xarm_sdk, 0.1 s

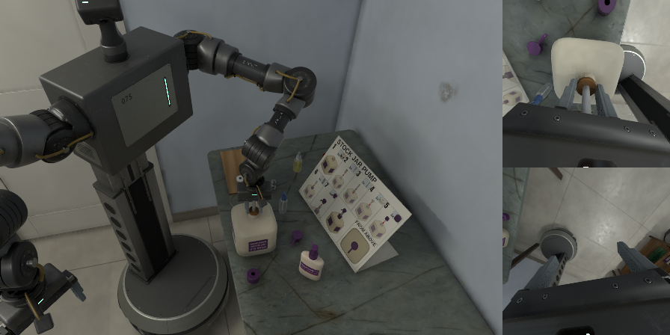R 364 -518 464, 0 0 -100, 0 -100 0, 110. L 414 120 180, 0 0 -100, -79 -62 0, 34. Base. Camera 853 -550 1189, -39 59 -71, 83 56 0
right.set_servo_cartesian([364.1, -518.0, 464.4, -180.0, 0.0, 0.0])
right.set_gripper_position(850)
left.set_servo_cartesian([414.5, 120.2, 180.5, -179.9, 0.1, -52.0])
left.set_gripper_position(266)
base.move(0.0, 0.0, 0.0)

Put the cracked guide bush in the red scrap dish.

right.set_servo_cartesian([364.3, -518.3, 464.2, -180.0, 0.0, 0.0])
left.set_servo_cartesian([414.6, 120.1, 187.4, -179.9, 0.1, -52.0])
left.set_gripper_position(186)
base.move(-0.2, 0.0, 0.0)
